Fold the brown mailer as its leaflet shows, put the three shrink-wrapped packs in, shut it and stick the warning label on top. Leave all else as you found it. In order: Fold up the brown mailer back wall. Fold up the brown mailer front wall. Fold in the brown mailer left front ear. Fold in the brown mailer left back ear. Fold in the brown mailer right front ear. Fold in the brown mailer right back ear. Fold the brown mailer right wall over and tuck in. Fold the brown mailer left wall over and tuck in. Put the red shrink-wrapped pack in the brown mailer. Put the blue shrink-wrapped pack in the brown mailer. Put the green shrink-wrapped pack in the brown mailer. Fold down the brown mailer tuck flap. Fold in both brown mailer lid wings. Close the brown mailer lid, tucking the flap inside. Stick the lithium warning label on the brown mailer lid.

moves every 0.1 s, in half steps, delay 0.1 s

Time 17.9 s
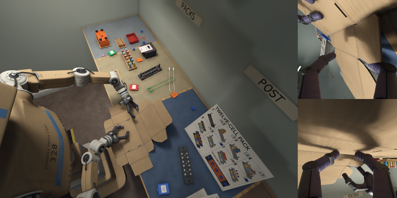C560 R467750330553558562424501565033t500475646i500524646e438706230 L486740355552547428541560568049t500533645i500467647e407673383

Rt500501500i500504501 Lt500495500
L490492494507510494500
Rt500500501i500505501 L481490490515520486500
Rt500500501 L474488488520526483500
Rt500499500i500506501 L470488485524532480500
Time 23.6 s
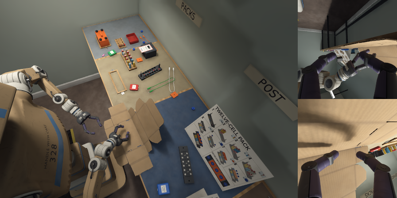C560 R468745328539560570433466566037t500473646i500527647e438707219 L420746330574541447558500582049t500533646i500467647e331687393

R514494488515502546500 L520556456493486487500
R512494491508498543500 L519542469494490491500
R516490496497490540500 L522522482497492497500
R520484499487484538500 L531506492
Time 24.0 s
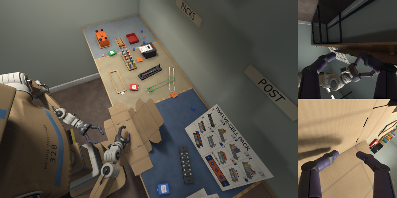C560 R471744325518560578456435561037t500473646i500527647e441707216 L424758318584529455547500588049t500533646i500467647e332700376

R521482503480480536500 L535496502500498500500
R522480505477478534500 L534494506500498500500
R517486504482484527500 L522496505
R511496503489490515500 L509496502
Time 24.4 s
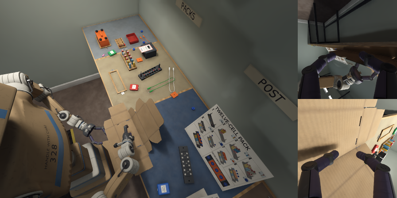C560 R476741326491571570466432565037t500473646i500527647e457697229 L432759318586528457544500590049t500533646i500467647e336702373

R504510501
R504524499
R504528501
R502526501 L500498498
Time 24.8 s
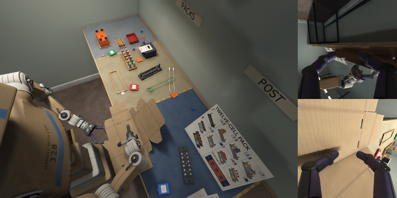C560 R477743326483573566468432566037t500473646i500527647e461692234 L433759318586529457544500590049t500533646i500467647e337702374

R500518500
Rt500497501
Rt500494502
Rt500492503 Lt500501501
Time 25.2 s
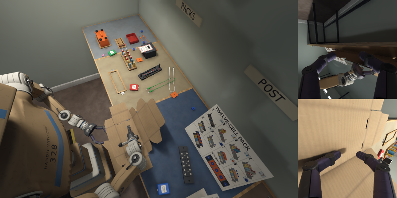C560 R478747327483573566467433566032t500478644i500527647e461692235 L433759318586529457544500590050t500534646i500467647e337702374

Rt500491503
Rt500490503
Rt500489503
Rt500488503 L502500500
Rt500487504
Rt500486504 L500498500
R498506499 Lt500499499
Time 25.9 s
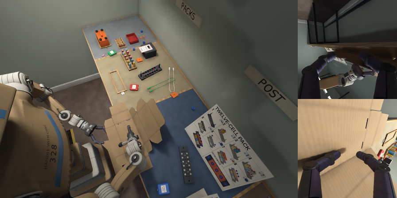C560 R478747327483573566467433566033t500477645i500527647e461692235 L433759318586529457544500590050t500534647i500467647e337703373

Rt500485503
Rt500484503 L500496500
L500484500503500503500
Rt500483503 L500472498504500507500
Rt500482503 L500464498507498511500
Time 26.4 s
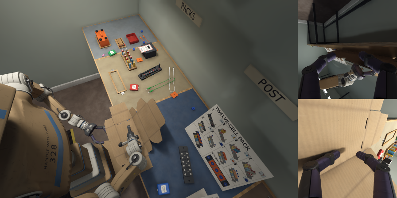C560 R478746327483573566467433566034t500477645i500527647e461692235 L433758318586530458544500590049t500533646i500467647e337702374

L503458497507498513500t500501500
Rt500481503 L507454496508496515500e505490519
L515452494511494518500e512496514
Rt500480503 L524454496511494520500e519504504
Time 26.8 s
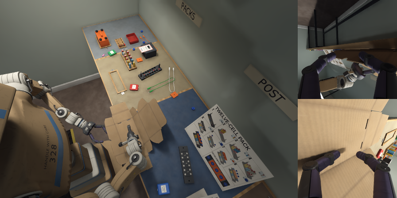C560 R478746327484573566467432566034t500476645i500527647e462692235 L433750318583540461542501591049t500533646i500467647e336700378

Rt500480503 L530456497509496518500
L533462500508496515500t500502501
L540466503507496511500
L544474504507496511500
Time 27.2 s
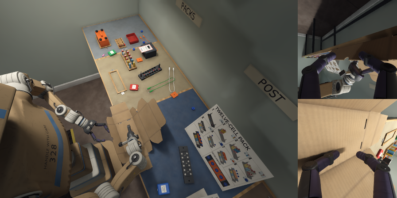C560 R478746327484573567467432566036t500475645i500527647e462692235 L439742318578553467538501592049t500533646i500467647e340701378

L547480505505496511500
Rt500481502 L547488509504498509500
L546494511504500509500t500503501
L545502514504500509500
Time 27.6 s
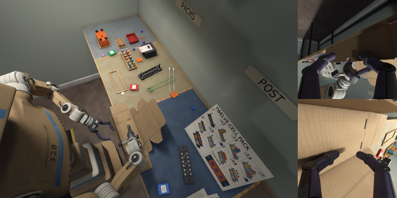C560 R478746327484573567467432566036t500475645i500527647e461692235 L448738320575560472535500594048t500532646i500467647e351703378

L541508515504500507500
Rt500481503 L534512512503500505500t500504500
L527514510501500506500
L518512506501500504500t500505500
